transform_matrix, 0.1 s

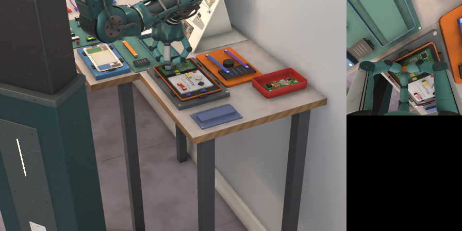R 396 -72 25, 0 -1 -100, -18 -98 1, 13, tips 0 -15 136, 13 7 136, -13 7 136. Base. Camera -898 -745 836, 74 38 -56, 44 -90 -4
matrix: 0.984 -0.177 -0.004 0.396 -0.177 -0.984 -0.005 -0.072 -0.003 0.006 -1.000 0.025; gripper: 0.013; thumb: 0.000 -0.015 0.136; index: 0.013 0.007 0.136; middle: -0.013 0.007 0.136
base: 0.000 0.000 0.000

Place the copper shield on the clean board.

matrix: 0.984 -0.180 -0.004 0.396 -0.180 -0.984 -0.005 -0.072 -0.003 0.005 -1.000 0.021; gripper: 0.000; thumb: 0.000 -0.009 0.132; index: 0.005 0.002 0.130; middle: -0.005 0.002 0.130
